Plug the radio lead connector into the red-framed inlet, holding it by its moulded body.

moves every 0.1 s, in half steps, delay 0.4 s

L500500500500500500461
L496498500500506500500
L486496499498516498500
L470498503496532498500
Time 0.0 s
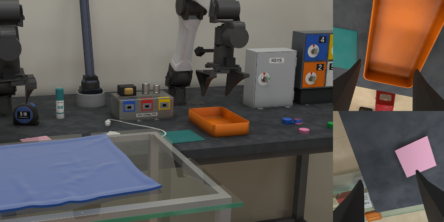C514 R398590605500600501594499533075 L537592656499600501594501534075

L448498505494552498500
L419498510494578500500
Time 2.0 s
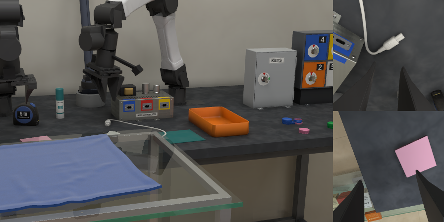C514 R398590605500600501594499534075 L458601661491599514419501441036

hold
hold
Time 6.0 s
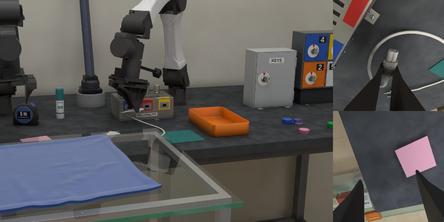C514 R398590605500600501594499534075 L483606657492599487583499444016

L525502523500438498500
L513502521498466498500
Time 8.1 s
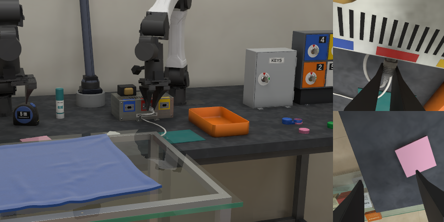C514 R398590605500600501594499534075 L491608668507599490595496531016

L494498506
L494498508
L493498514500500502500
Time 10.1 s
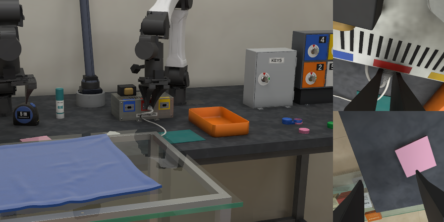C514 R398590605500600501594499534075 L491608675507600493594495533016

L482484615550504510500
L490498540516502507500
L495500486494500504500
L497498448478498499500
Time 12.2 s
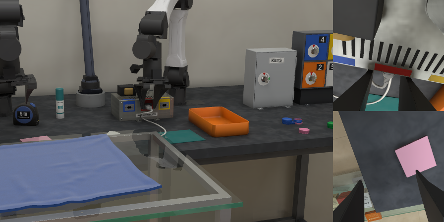C514 R398590605500600501594499534075 L489607673506599489595498532044

L514420457
L516426459502500500500
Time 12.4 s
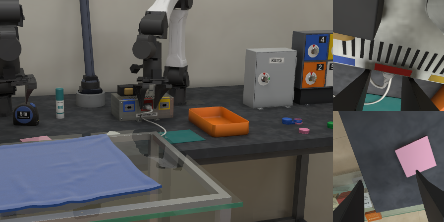C514 R398590605500600501594499534075 L490607673506599490595498532055

L514442467
L509464478
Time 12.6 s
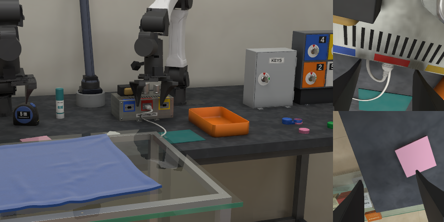C514 R398590605500600501594499534075 L491602670506599490594498533075

L505480488
hold
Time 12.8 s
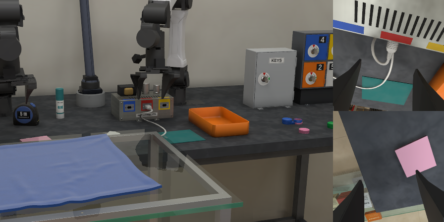C514 R398590605500600501594499534075 L492595667506599489594498533075

hold
hold
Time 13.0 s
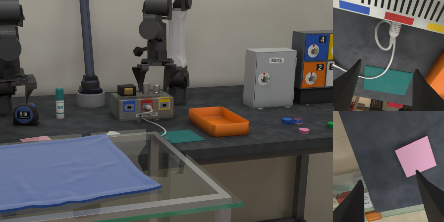C514 R398590605500600501594499534075 L493590664506599490594498533075

hold
hold
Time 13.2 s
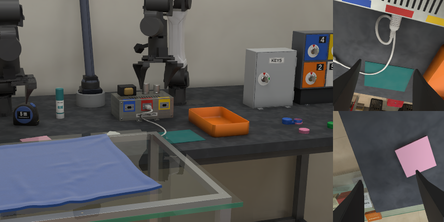C514 R398590605500600501594499534075 L494589663506599490594497533075

hold
hold
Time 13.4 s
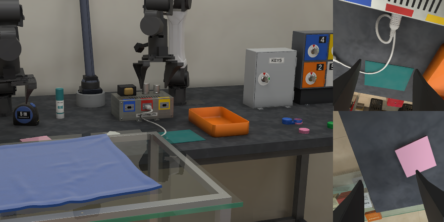C514 R398590605500600501594499534075 L494589663506599490594497533075

hold
hold
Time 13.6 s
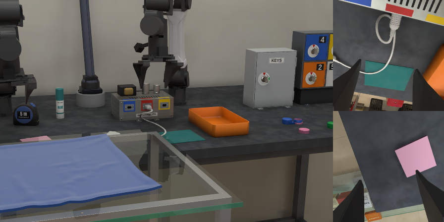C514 R398590605500600501594499534075 L494589663506599490594497533075

hold
hold
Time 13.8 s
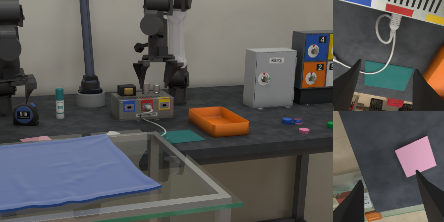C514 R398590605500600501594499534075 L494589663506599490594497533075

hold
hold
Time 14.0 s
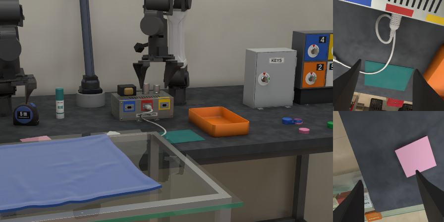C514 R398590605500600501594499534075 L494589663506599490594497533075

done
